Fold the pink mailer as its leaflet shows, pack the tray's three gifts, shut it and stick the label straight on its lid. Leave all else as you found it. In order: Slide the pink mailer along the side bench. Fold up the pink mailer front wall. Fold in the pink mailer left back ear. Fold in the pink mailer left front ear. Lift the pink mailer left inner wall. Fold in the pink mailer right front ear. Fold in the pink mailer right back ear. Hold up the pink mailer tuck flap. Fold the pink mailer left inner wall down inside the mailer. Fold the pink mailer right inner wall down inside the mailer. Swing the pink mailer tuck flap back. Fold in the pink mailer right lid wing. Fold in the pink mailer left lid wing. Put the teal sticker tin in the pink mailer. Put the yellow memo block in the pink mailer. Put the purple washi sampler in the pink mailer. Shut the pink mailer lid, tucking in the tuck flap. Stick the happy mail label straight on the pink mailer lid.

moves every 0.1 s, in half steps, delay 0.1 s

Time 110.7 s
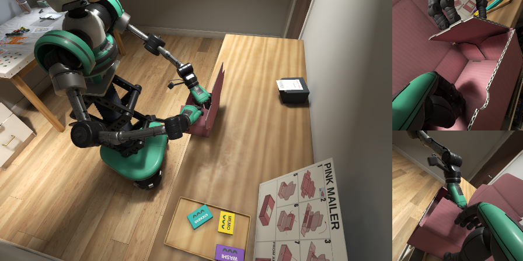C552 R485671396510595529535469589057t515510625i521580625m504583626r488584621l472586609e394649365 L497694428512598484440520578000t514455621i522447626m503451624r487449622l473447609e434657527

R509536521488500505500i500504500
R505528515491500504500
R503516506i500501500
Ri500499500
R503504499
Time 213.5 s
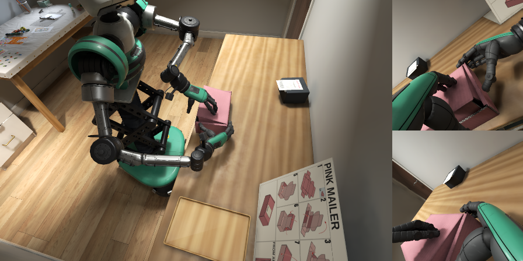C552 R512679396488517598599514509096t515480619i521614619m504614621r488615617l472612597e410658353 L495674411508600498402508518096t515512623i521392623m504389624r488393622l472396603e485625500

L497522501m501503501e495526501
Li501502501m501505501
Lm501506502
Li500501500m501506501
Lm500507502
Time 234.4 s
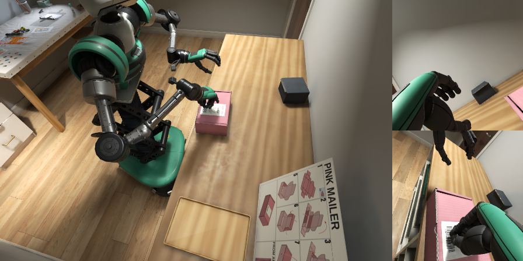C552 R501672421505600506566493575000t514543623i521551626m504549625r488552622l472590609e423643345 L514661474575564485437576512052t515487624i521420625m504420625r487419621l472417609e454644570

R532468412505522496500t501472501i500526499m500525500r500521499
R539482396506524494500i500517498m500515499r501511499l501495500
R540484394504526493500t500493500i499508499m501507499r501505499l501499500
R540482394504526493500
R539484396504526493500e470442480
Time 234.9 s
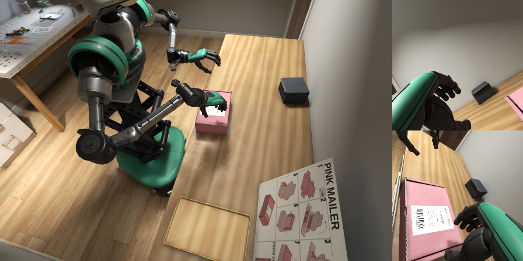C552 R509663400510599508578487562050t515514624i521579625m504579626r487579622l472583610e415632338 L514661474575564485437577512052t515487624i521420625m504420625r487419621l472417609e454643570

R537484395504526493500e474446485
R537486399504526493500
R530486416503522495500
R521492439502516497500
R512494468
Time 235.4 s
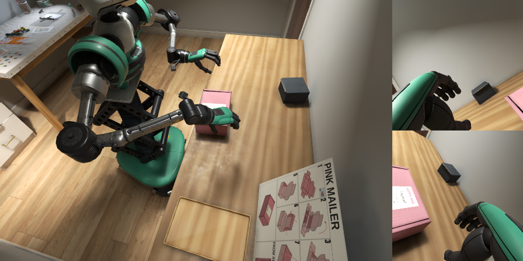C552 R518659375517598509588480543052t515513625i521580625m504580626r487581621l473583610e409621335 L514661474575564485437577512052t515487624i521420625m504420625r487419621l472417609e454643570

hold
hold
hold
R500500500
hold
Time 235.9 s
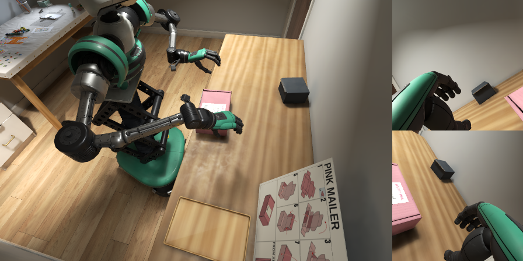C552 R520659371518598508589480540052t515513625i521580625m504580626r487581621l473583610e409620335 L514661474575564485437576512052t515487624i521420625m504420625r487419621l472417609e454643570

hold
hold
hold
hold
hold
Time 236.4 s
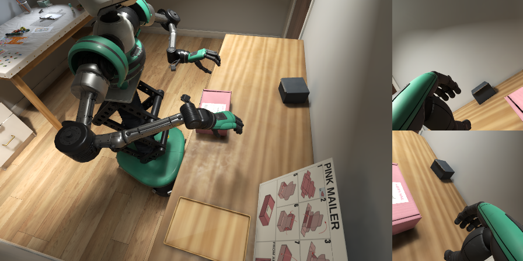C552 R520659371519598508589480540052t515513625i521580625m504580626r487581621l473583610e409621335 L514661474575564485437576512052t515487624i521420625m504420625r487419621l472417609e454643570

done
